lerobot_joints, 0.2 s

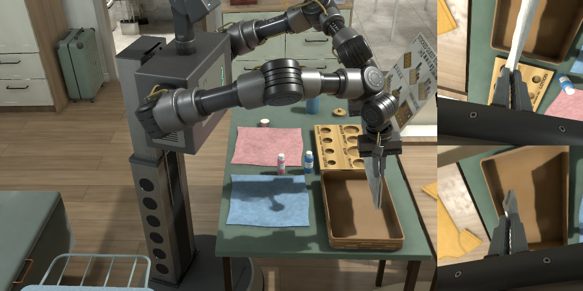R joints 115 0 -132 58 -60 38 -134, 677 -110 218, 11 4 -99, -95 -28 -11, 4. L joints 116 4 -119 76 -69 25 87, 617 98 218, 11 3 -99, -95 -28 -12, 4. Torso joints 725. Base. Camera 704 -1278 1081, -34 76 -56, 93 37 -6
{"right_j1.pos": 114.7, "right_j2.pos": -0.4, "right_j3.pos": -131.7, "right_j4.pos": 58.5, "right_j5.pos": -60.0, "right_j6.pos": 38.0, "right_j7.pos": -133.6, "right_grip.pos": 4, "left_j1.pos": 116.0, "left_j2.pos": 4.2, "left_j3.pos": -119.5, "left_j4.pos": 75.9, "left_j5.pos": -69.2, "left_j6.pos": 25.0, "left_j7.pos": 87.1, "left_grip.pos": 4, "t1.pos": 725.5, "forward.pos": 0.0, "left.pos": 0.0, "turn_left.pos": 0.0}

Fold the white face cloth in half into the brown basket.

{"right_j1.pos": 113.0, "right_j2.pos": -1.5, "right_j3.pos": -134.7, "right_j4.pos": 53.1, "right_j5.pos": -58.2, "right_j6.pos": 39.4, "right_j7.pos": -136.5, "right_grip.pos": 2, "left_j1.pos": 114.5, "left_j2.pos": 0.8, "left_j3.pos": -121.0, "left_j4.pos": 69.5, "left_j5.pos": -68.7, "left_j6.pos": 25.3, "left_j7.pos": 85.3, "left_grip.pos": 0, "t1.pos": 725.6, "forward.pos": 0.0, "left.pos": 0.0, "turn_left.pos": 0.0}
